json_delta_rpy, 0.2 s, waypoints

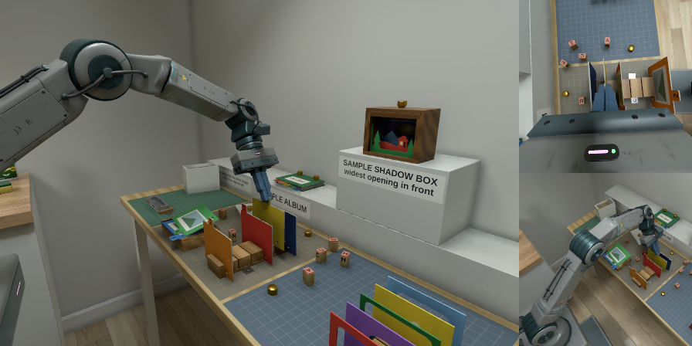R 703 10 150, 4 -50 -86, -100 -8 0, 1. Base. Camera 317 -604 408, 49 83 -26, 86 -52 -2

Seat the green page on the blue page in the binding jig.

{"arm": {"position": {"x": 1.9, "y": 0.1, "z": -2.1}, "rotation": {"roll": 0.0, "pitch": -0.2, "yaw": 0.0}, "grip": 0.00}, "base": {"forward": 0.3, "left": 0.0, "turn_left": 0.0}}
